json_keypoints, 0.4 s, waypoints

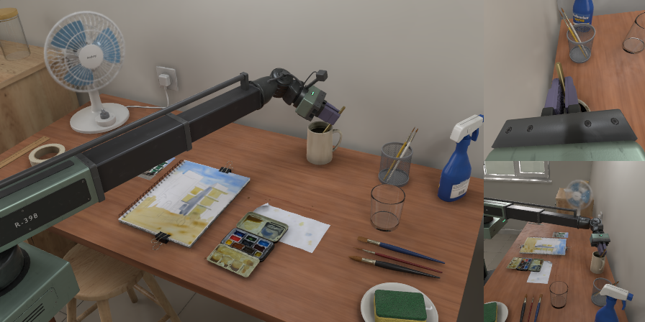R 893 -420 147, 15 -86 -49, -99 -17 1, 7. Camera -287 -833 839, 71 44 -56, 49 -87 -6
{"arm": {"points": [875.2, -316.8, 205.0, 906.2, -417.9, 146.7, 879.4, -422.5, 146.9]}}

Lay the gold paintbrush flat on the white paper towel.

{"arm": {"points": [875.3, -316.7, 302.4, 905.2, -418.0, 244.0, 880.6, -422.2, 244.2]}}
